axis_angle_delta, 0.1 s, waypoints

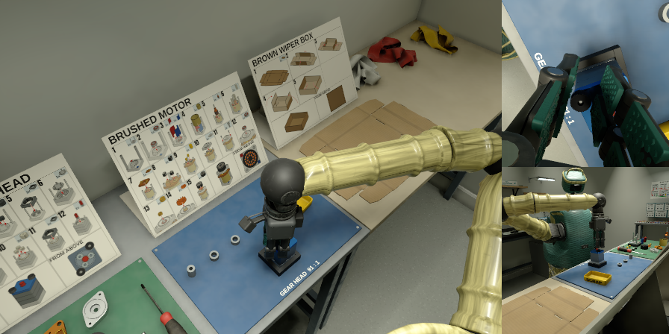R 511 -96 112, 1 1 -100, 94 -33 0, 24. Camera 113 147 890, 61 -28 -74, -40 -92 1

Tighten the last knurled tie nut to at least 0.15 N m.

position: 0.0 0.0 0.3; rotation: -0.17 -0.08 0.98 1.9; gripper: 2.2
